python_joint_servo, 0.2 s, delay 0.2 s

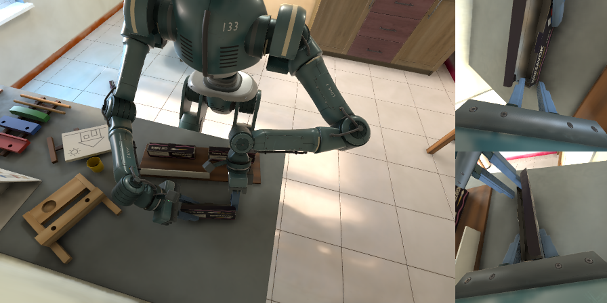R joints 48 7 -47 63 -99 78 -71, 498 65 19, -19 71 -68, 96 26 0, 34. L joints 58 46 -79 122 -145 88 -3, 450 177 40, 49 10 -87, -84 -21 -50, 26. Torso joints 367. Base. Camera 716 186 680, -57 -10 -82, -24 97 6
right.servo_j([0.839, 0.117, -0.816, 1.096, -1.724, 1.370, -1.244])
right.gripper.move(0.034)
left.servo_j([1.008, 0.805, -1.372, 2.127, -2.527, 1.540, -0.052])
left.gripper.move(0.026)
torso.move(0.367)
base.move(0.000, 0.000, 0.000)

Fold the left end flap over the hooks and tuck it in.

right.servo_j([0.839, 0.109, -0.818, 1.094, -1.717, 1.372, -1.251])
right.gripper.move(0.032)
left.servo_j([1.008, 0.832, -1.346, 2.140, -2.476, 1.485, -0.083])
left.gripper.move(0.025)
